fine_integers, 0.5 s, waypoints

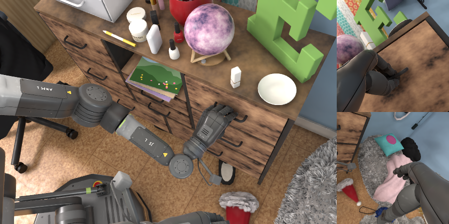R 487 -144 284, 0 0 -100, 100 0 0, 96, tips 15 -12 123, 21 106 124, 4 106 125, -13 107 122, -28 104 102. L 674 156 113, 71 49 -50, -42 -28 -86, 0, tips 16 -42 123, 22 -50 126, 5 -45 121, -12 -47 122, -28 -47 108. Camera 527 -201 911, -4 47 -88, 96 -22 -16
48706,-14402,28401,-22202,-22198,11,9600,1492,-1201,12307,2112,10563,12425,394,10631,12533,-1256,10666,12163,-2816,10434,10224,67406,15575,11345,-19027,10059,-5714,0,1555,-4196,12332,2181,-4974,12551,497,-4476,12140,-1244,-4719,12183,-2753,-4684,10849

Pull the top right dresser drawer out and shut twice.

48752,-14369,28362,-22210,-22206,18,9600,1492,-1200,12307,2112,10562,12425,393,10631,12533,-1256,10666,12164,-2816,10434,10224,67033,15337,11621,-19019,10042,-5664,756,1552,-3235,12394,2253,-6323,12548,497,-5649,12321,-1272,-5880,12122,-2864,-5970,10886
